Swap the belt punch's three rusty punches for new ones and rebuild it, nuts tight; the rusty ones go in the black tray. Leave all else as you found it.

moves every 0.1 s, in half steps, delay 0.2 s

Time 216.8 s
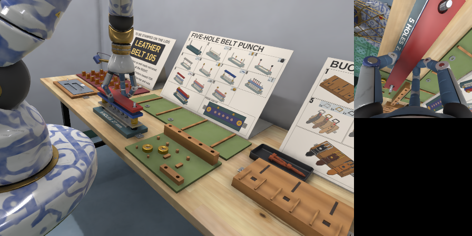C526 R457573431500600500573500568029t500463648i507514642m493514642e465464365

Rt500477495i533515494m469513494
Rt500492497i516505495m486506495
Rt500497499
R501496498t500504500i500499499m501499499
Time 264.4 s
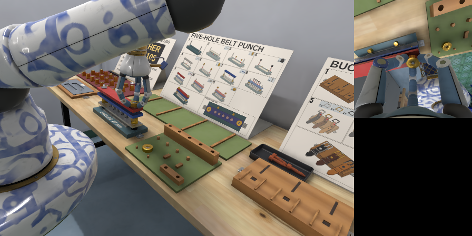C526 R472568411500600500494500400023t500480646i517510646m482510646e500495336

R500498500498616499500t500516492i478488487m521488487
R500498500500616500500t500518490i476487485m523487485
R500498500500616500500t500518490i475486484m524486484e464452504
R502498501498618499500m524486485
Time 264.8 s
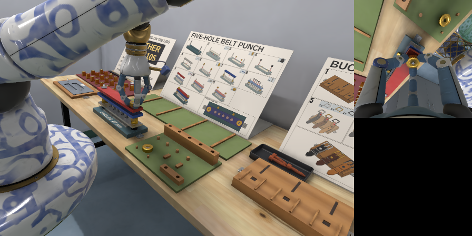C526 R472568411500600500424500435023t500481645i517510646m483510646e494486336

R502498501498618499500i474487484e459454509
R500498500500616500500
R502498501500616500500
R501498503500616500500e452456517
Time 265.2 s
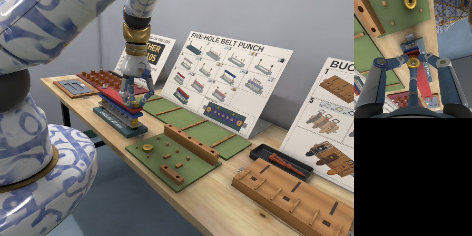C526 R472569411500600500402500520022t500481645i517509646m484510645e486475338

R501498503500616500500
R502498501500616500500
R502498501498616499500e450468520
R502498501498616499500i473488484m522485486
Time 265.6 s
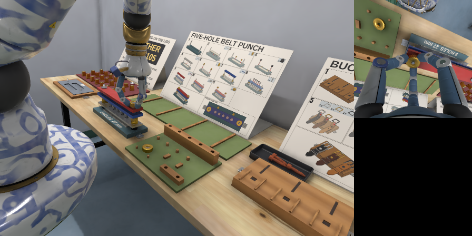C526 R472569411500600500454500589022t500481645i518509646m484510645e474465341

R502498501500618500500
R502498501500618500500e457480519
R502498501500616500500
R502498501500616500500
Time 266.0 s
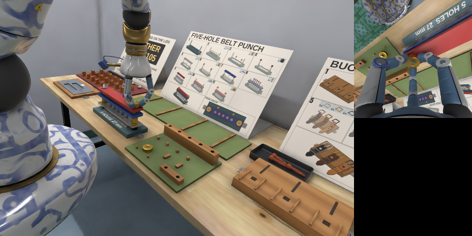C526 R472569411500600500541500591023t500480645i517509646m484509645e463458346

R502498501500616500500
R502498501500616500500t500520490i475489484m523487485e476492515
R502498501498616499500
R502498501500616500500
